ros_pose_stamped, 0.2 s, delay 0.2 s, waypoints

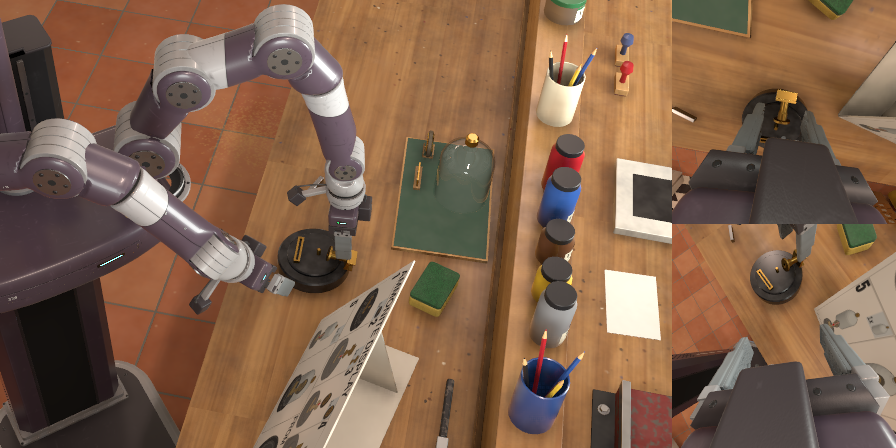R 261 296 172, -24 52 -82, 91 42 0, 94. L 219 497 98, 2 7 -100, 77 -63 -3, 52. Base. Camera 1219 -241 1604, -53 38 -76, 52 85 6
right_pose: {position: {x: 0.2612, y: 0.2965, z: 0.1718}, orientation: {x: -0.514, y: -0.804, z: -0.161, w: 0.252}}
right_gripper: {position: 0.0940}
left_pose: {position: {x: 0.2191, y: 0.4967, z: 0.0982}, orientation: {x: -0.903, y: -0.427, z: -0.026, w: 0.027}}
left_gripper: {position: 0.0523}
base: {forward: 0.0000, left: 0.0000, turn_left: 0.000}

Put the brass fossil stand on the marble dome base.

right_pose: {position: {x: 0.2607, y: 0.2945, z: 0.1735}, orientation: {x: -0.514, y: -0.804, z: -0.161, w: 0.253}}
left_pose: {position: {x: 0.2268, y: 0.5004, z: 0.0916}, orientation: {x: -0.906, y: -0.423, z: -0.003, w: -0.001}}
base: {forward: 0.0002, left: -0.0002, turn_left: -0.001}
